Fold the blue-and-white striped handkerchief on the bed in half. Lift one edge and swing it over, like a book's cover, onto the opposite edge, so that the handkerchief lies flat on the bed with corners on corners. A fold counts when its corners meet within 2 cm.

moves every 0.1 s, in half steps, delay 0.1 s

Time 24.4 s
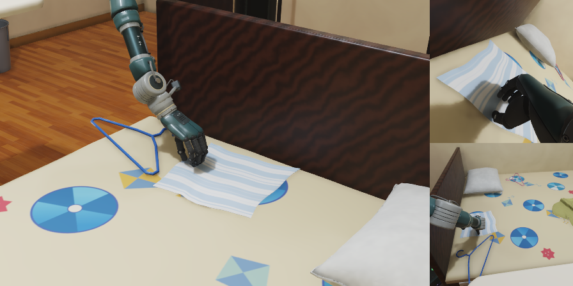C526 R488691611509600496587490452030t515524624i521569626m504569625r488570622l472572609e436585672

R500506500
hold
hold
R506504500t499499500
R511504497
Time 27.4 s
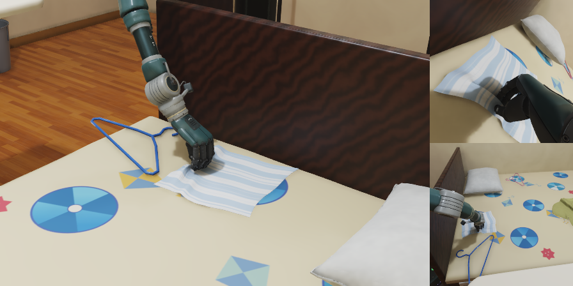C526 R493692608499600500588501452006t515538625i521564625m504554626r487551622l472553609e443582663

Rt500507499l500497500
Rt501508497i500497499m500497498r500504499l500503500
Rt502519492i500489497m500493497l500505500
Rt504530485i499483494m500489495r500504500
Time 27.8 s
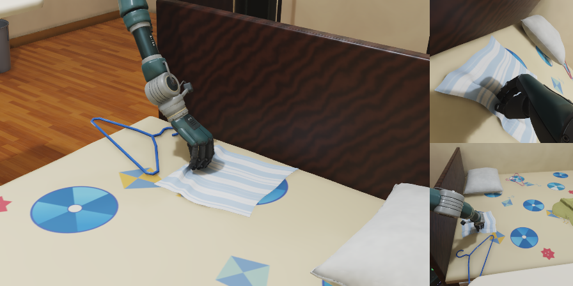C526 R492692608499600500588501452003t515541625i521565626m504555626r488548622l472550609e443582663

Rt504532483i499485494m501489495
hold
R500504503
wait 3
R510492499504500504500
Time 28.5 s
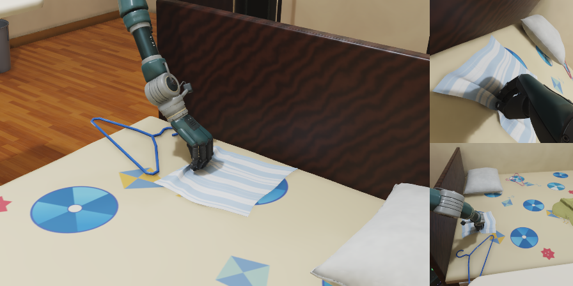C526 R492693608499600500588501452000t516546623i520559624m505553625r488552622l472555610e443582663

R520478492507498510500
R534466480508496514500i500487495
R541464476508496517500
R547472471507496518500
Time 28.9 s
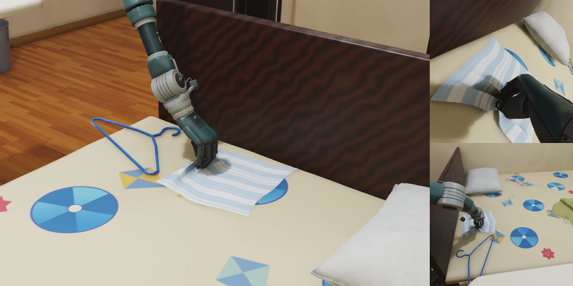C526 R496689606493600504588508453000t516546623i521559624m505554626r488552622l472555610e448575656

R551482469508494517500e575474448
R555494468507494513500e570498462
R553500471504494510500e557514475
R534502483
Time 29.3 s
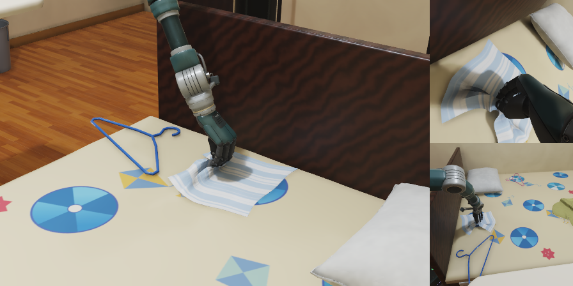C526 R507686599481598510588521458000t516547623i521559624m505554626r488552622l472555610e466569643

R513500496
hold
R503498503
hold
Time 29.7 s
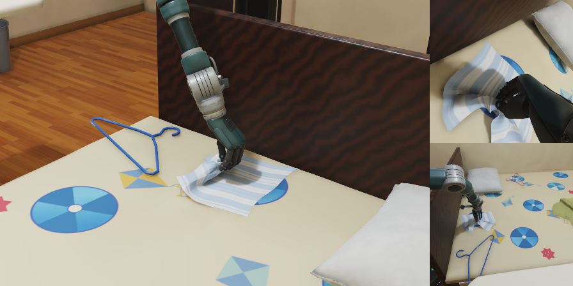C526 R510686598479597510588523459000t516547623i521559624m505554626r488552622l472555610e468570643

hold
R526500486500498500500e513520499
R551502472499496499500e527538496
R565506467500496500500e542544495
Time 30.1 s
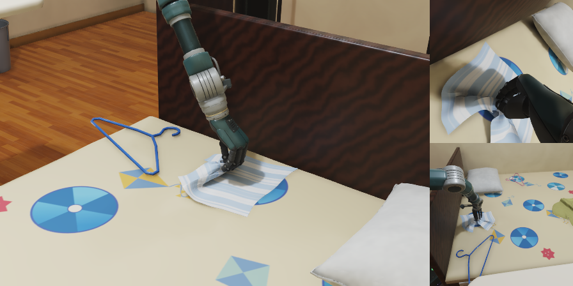C526 R513686595480597509589522460000t516547623i521559624m505554626r488552622l472555610e468571643

R562508467
R557512469500498500500
R548512475
R535512482
